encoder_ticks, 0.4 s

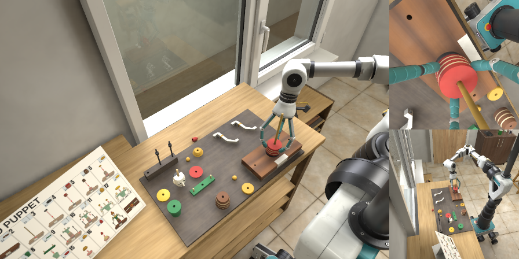R joints 103 85 -107 118 -76 80 102, 352 -285 93, -12 28 -95, -31 90 30, 52, tips 0 -30 198, 29 18 199, -29 18 199. Torso joints 312. Base. Camera 67 329 950, 51 -40 -76, -68 -73 -7
3223,3015,826,3396,1185,2954,3204,52,0,-30,198,29,18,199,-29,18,199,312,0,0,2048

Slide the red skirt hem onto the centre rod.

3222,3016,826,3397,1184,2952,3204,62,0,-36,198,33,20,199,-33,20,199,312,0,0,2048
